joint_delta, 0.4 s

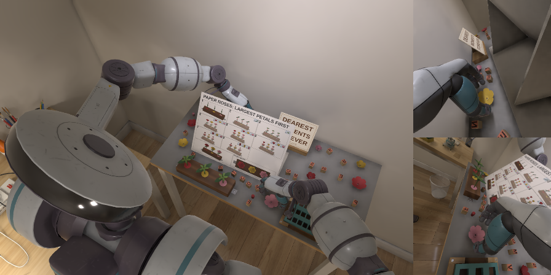R joints 58 73 -65 121 85 -43 -33, 502 -257 54, 1 -1 -100, 35 94 0, 61, tips 22 17 153, 34 98 154, 9 99 154. L joints 103 26 -114 62 138 -44 -68, 825 62 50, -3 -2 -100, -17 98 -2, 60, tips 21 -18 153, 34 -98 155, 9 -98 155. Torso joints 508. Base. Camera -5 -331 1200, 46 33 -82, 49 -87 -8

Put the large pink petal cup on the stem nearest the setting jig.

R496493497493496500497500t500500500i500500500m500500500 L499501496503497514516499t500500500i500500500m500500500 B500500500
